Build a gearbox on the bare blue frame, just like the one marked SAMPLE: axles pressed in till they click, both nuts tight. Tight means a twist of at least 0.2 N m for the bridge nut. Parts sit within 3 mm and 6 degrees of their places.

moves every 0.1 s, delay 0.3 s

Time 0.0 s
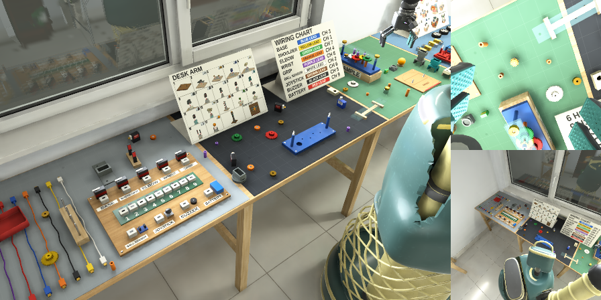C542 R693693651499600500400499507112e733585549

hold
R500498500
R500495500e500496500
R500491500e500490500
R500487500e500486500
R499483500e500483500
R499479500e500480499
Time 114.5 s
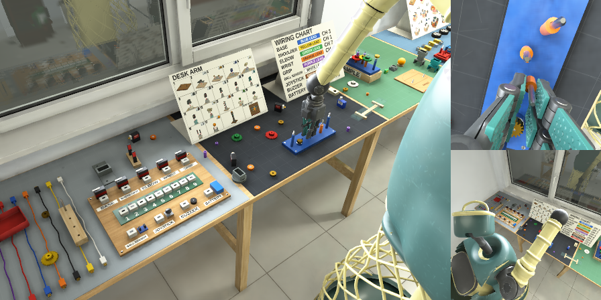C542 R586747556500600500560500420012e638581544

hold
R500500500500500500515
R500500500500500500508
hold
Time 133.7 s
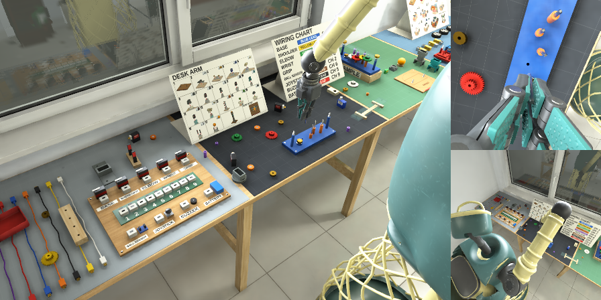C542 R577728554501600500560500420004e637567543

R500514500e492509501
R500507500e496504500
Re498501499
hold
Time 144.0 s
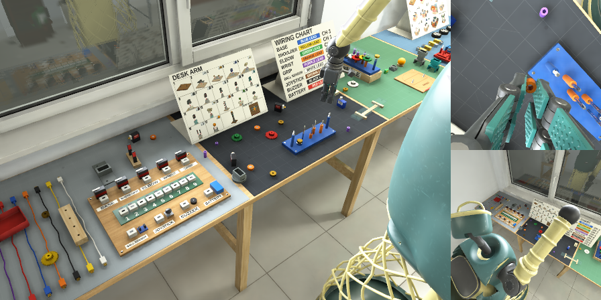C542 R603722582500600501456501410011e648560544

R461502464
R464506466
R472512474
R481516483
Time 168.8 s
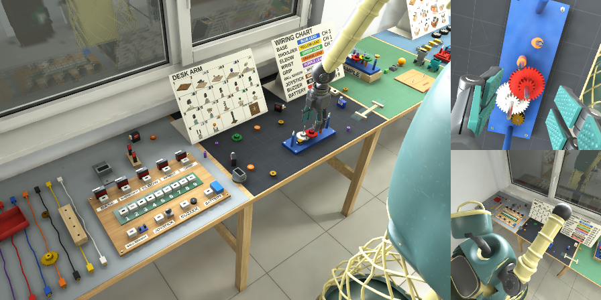C542 R589728559500600501555501416063e644563544

R490495548500498500500
R491499547500498500500
R492500539500498500500
R494500532501498500500
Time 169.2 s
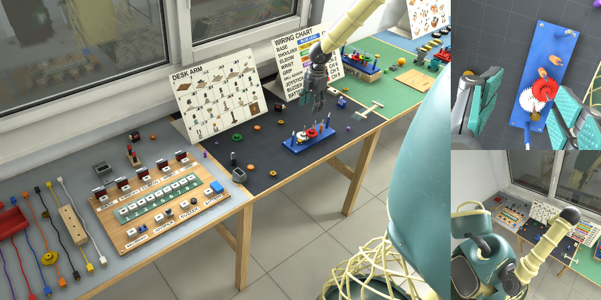C542 R586719576500600500558500419063e655567552

R496500523
R497500513
R498500506
hold
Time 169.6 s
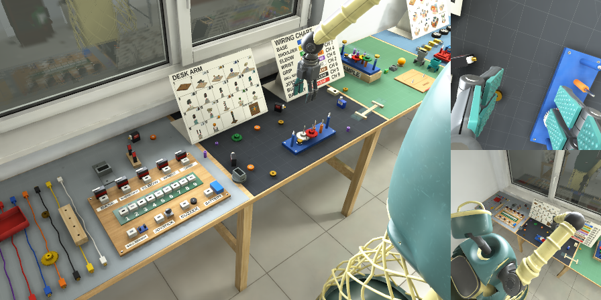C542 R583719592501600500560499420063e657575558

hold
hold
hold
hold
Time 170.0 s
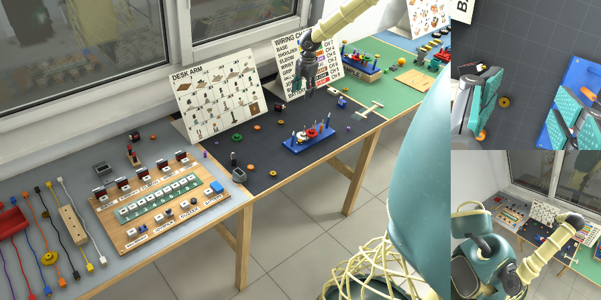C542 R582720595501600500560500420063e657576558

R500499499
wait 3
R499500500 B500500502
B500500509
B500500520
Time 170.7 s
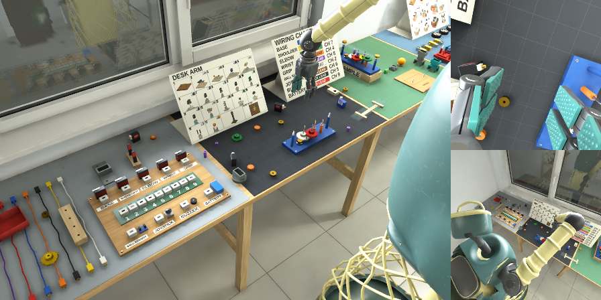C542 R582719594501600501560500420063e657575558

R499500499 B500500530
R498500499 B500500539
R498500499500499500500 B500500548
B500500556
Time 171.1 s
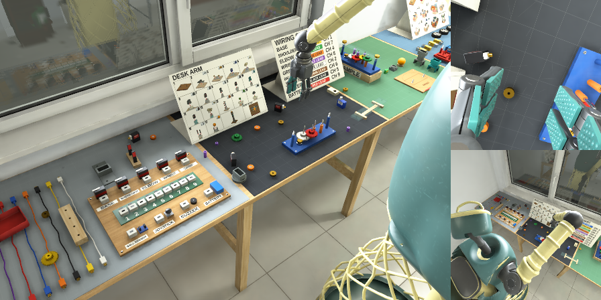C542 R569719589500600500566500425063e649575558

R499500499 B500500563
B500500569
R499499499 B500500574
B500500577
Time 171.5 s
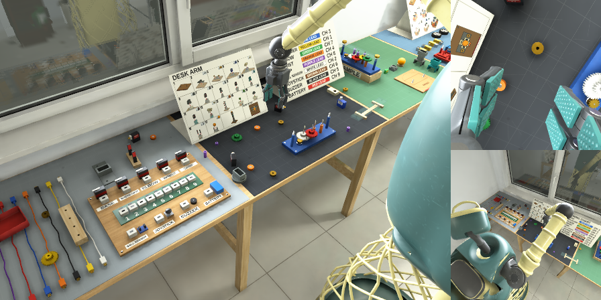C542 R542720573500600500577500436063e624576555

B500500579
R500500499 B500500579
B500500578
B500500575
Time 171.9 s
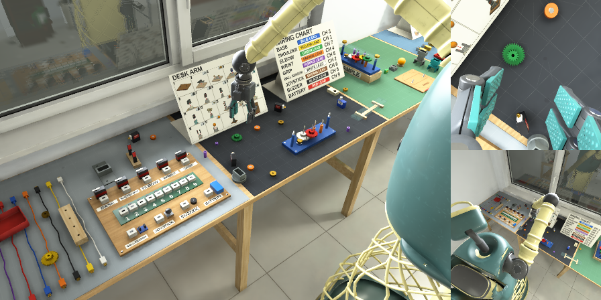C542 R506719542500600500590500456063e590576543

B500500572
B500500567
B500500560
B500500553
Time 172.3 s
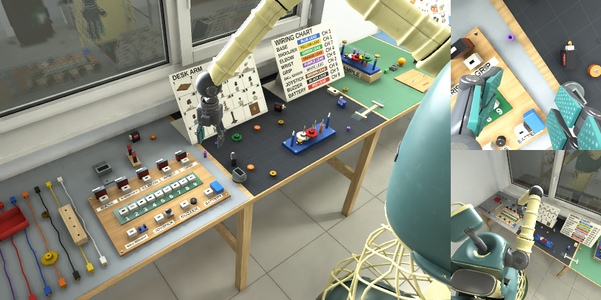C542 R480719504500600501597500478063e561576524

R501499501 B500500545
B500500536
B500500526
R501500501 B500500516
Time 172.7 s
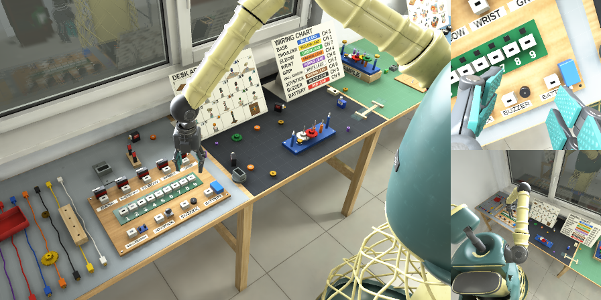C542 R466719474500600501600500494063e543576507

R501500502 B501500507
B506500505
B515500510
R498501500 B525500517
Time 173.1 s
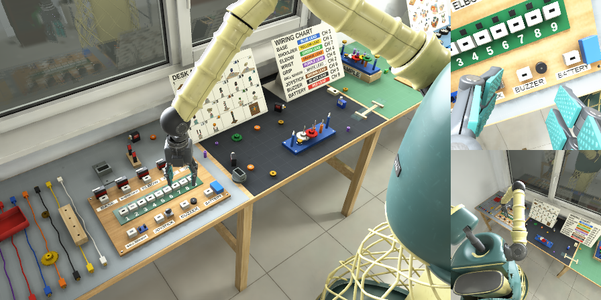C542 R463719464500600501600500500063e538575501

B535501523
R498501499 B543501529
R499501498 B549501533
B554502537
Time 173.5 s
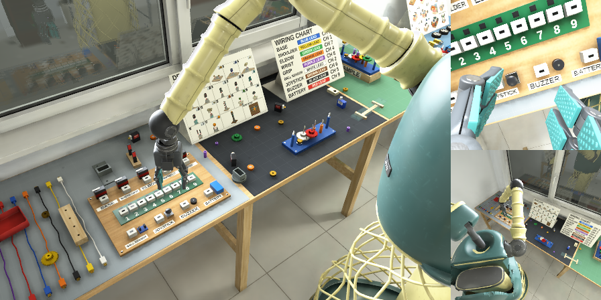C542 R450719456500600500600500505063e523575497

B557502540
B558502540
B557502539
B555502537
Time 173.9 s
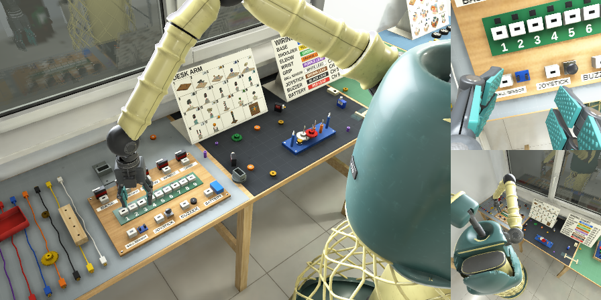C542 R423719436500600500599500516063e491576485

B550502534
B544501530
B536501524
B526501519
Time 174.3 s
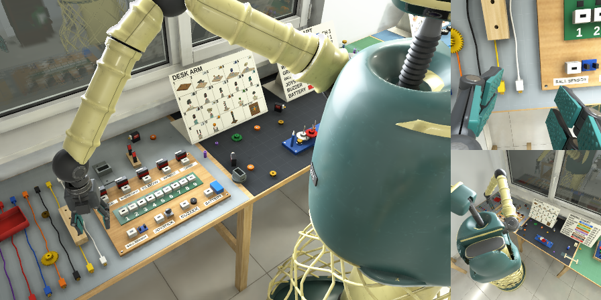C542 R395720410500600501596500528063e459576469

R502498501 B516501511
hold
hold
hold
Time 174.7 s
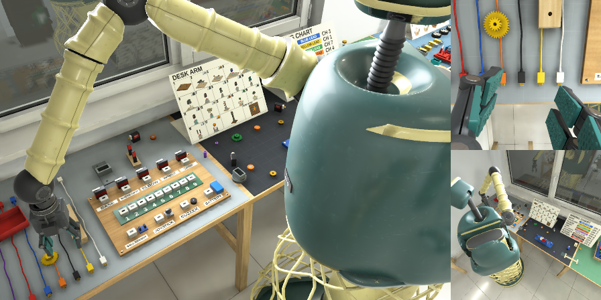C542 R385720400500600501595500533063e444576460

hold
R499501499500501500500
R500500500
hold
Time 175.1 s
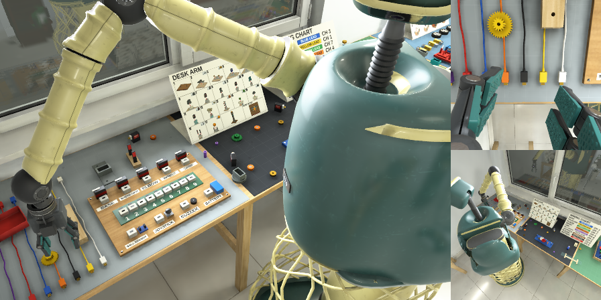C542 R385719401500600500595500532063e444575460

hold
hold
R499500500 B500500500
R492500504
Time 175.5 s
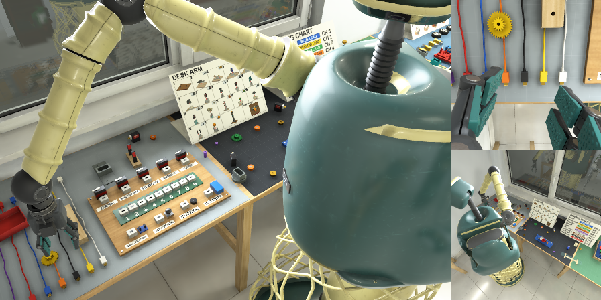C542 R386719401500600500595500532063e444575460

R482500509500499500500
R470500514
R462502518500498500500
R462511518
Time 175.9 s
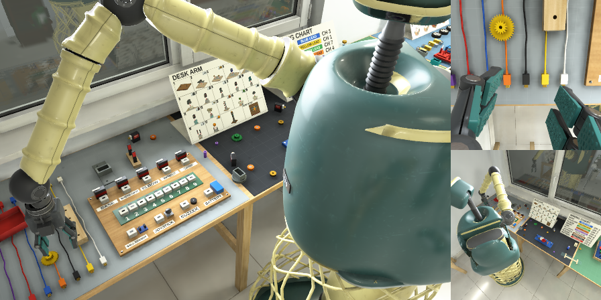C542 R380719403500600500594500533063e443577462

R467522515500498500500
R476533511
R485540507500498501500
R493538503
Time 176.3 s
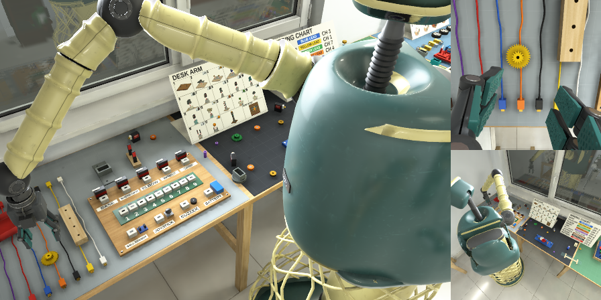C542 R364726411501600500594499535063e438589466

R498531500
R501522499
R501513499
R500506499
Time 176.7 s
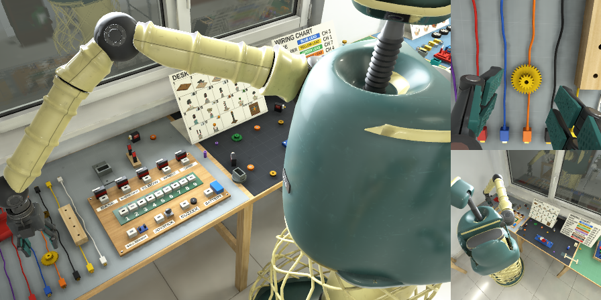C542 R361740412500600501593499537063e434602464

R501502500
Re500501504
hold
hold
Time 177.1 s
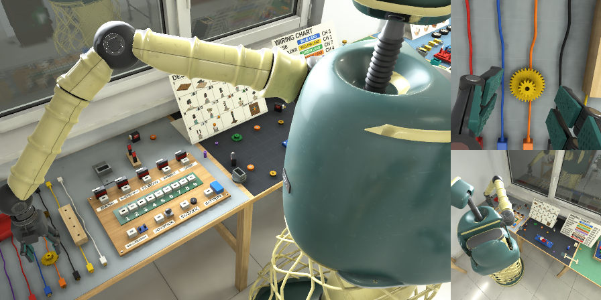C542 R361744412500600501593500537063e434605463

R500508500
R500516500
R500519500
R500518500
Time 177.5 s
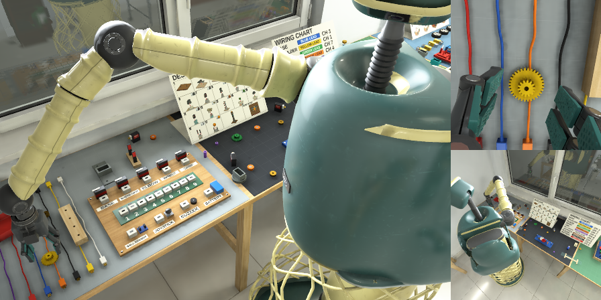C542 R362745412500600501593500537063e433606464

R500514499
R500508499
R501504500
hold
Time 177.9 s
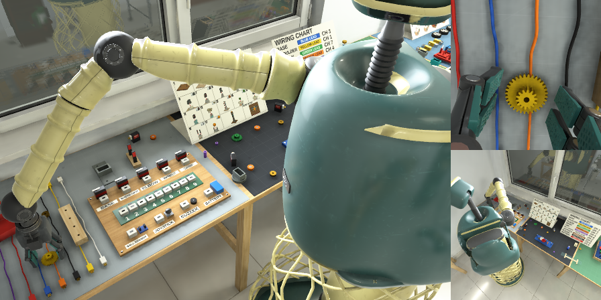C542 R361753412500600501593500537063e432612462

R500500500
R500500500500500500477
hold
hold
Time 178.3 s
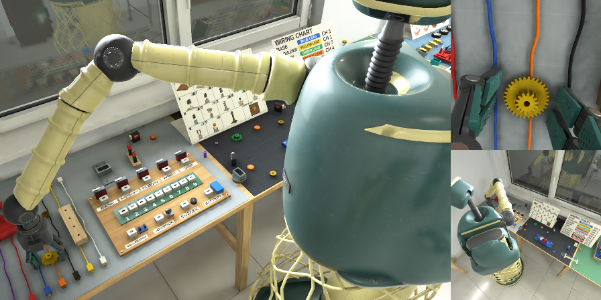C542 R361754412500600501593500537063e432613462

hold
hold
R500501499500500500494
hold
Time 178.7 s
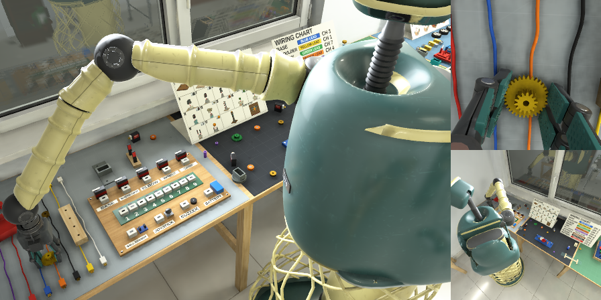C542 R362754412500600500593500537044e432613462

hold
R500491499
R500479499
R501464500
R502455501500499500500
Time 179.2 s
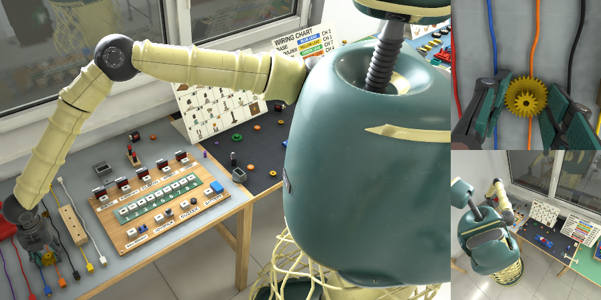C542 R362753412500600500593500537044e432612462

R507451502
R514453504500499499500e512460515
R524459507500499499500e514460518
R534467510500498500500e517458518
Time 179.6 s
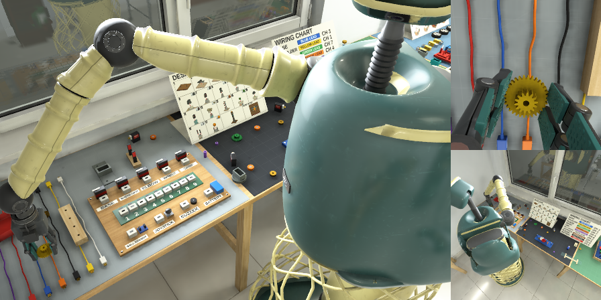C542 R362737412499600500593501537044e436597466

R542478512e517462516
R547487514500499499500
R549495515501499498500
R549498515501499498500
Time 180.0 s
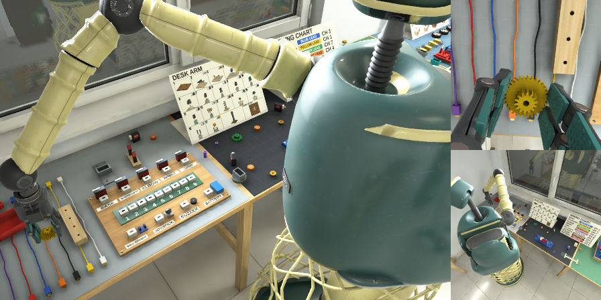C542 R374721416498600500592502539044e443579473

R548500514500498499500
R546500513
R540500512
R531500510501499499500
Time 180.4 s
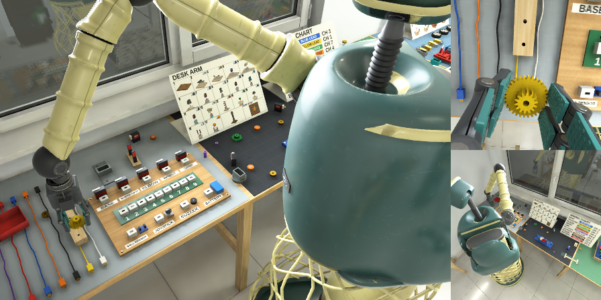C542 R395719422499600500591501541044e450566476

R522500506
R514501504
R507500501e501500504
Re500501505
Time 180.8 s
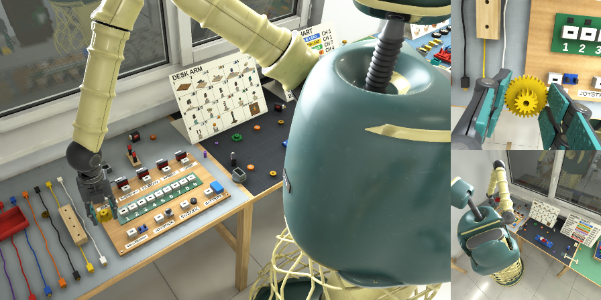C542 R411719427499600500591501542044e454559475

R500500500
hold
hold
B500500494
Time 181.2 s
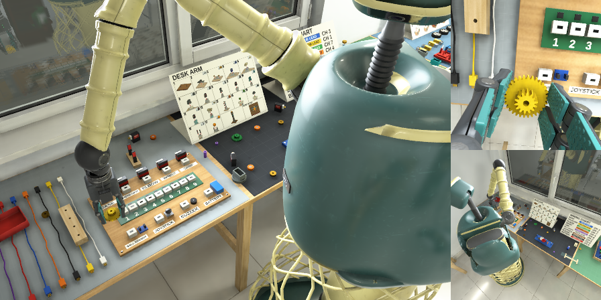C542 R414719428500600500591500542044e454559476

B500500484
B500500473
R500499502 B500500462
B500500452
